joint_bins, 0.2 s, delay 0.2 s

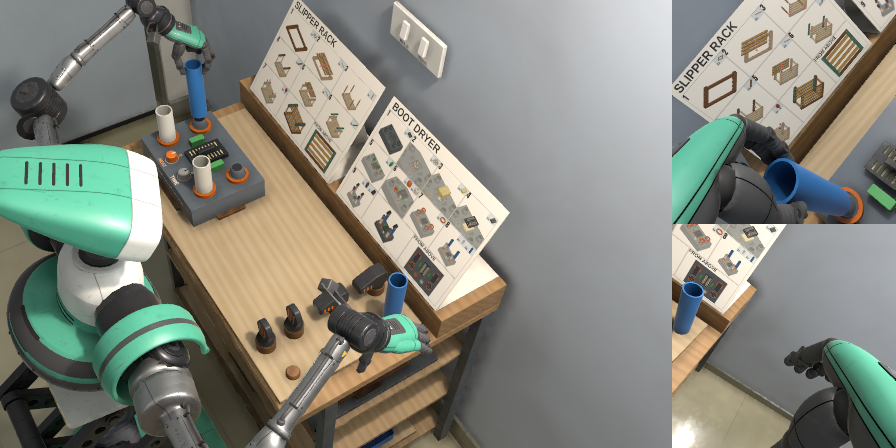R joints 57 105 -21 115 100 -74 20, 431 -411 1105, 0 0 -100, 100 0 0, 96, tips 15 -12 123, 21 106 124, 4 106 125, -13 107 122, -28 104 102. L joints 96 84 -64 76 102 -78 -28, 508 538 1045, 0 -1 -100, -94 34 0, 35, tips 16 -20 125, 23 -70 125, 5 -69 125, -10 -43 56, -22 -42 51. Torso joints 202. Base. Camera -104 -943 2378, 38 51 -77, 84 -54 5

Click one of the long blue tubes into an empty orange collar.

128 128 128 128 128 128 128 255 128 128 128 128 128 128 128 128 128 128 128 128 128 128 128 128 128 128 128 128 128 128 52 128 128 128 128 128 128 128 128 128 128 128 128 128 128 128 128 128 128 128
